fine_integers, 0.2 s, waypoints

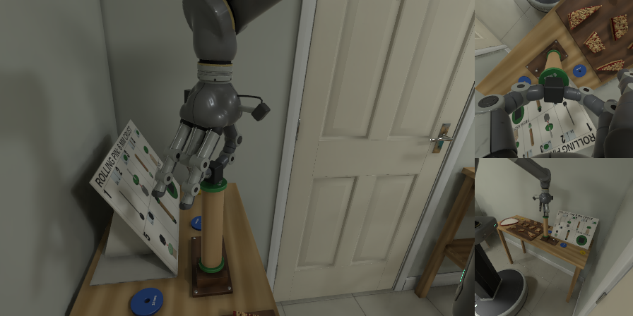R 559 229 283, 0 0 -100, -25 97 0, 24, tips 0 -25 157, 30 109 168, 0 22 159, -30 110 168. Camera 192 526 526, 65 -64 -41, -69 -73 5
55881,22857,28287,-3899,31144,-7,2367,0,-2481,15670,3034,10920,16819,0,2216,15854,-3034,11045,16834

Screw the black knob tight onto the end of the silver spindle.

55886,22908,28272,8819,30124,-16,933,0,-1278,15091,3034,9615,17506,0,208,14941,-3034,9995,17397
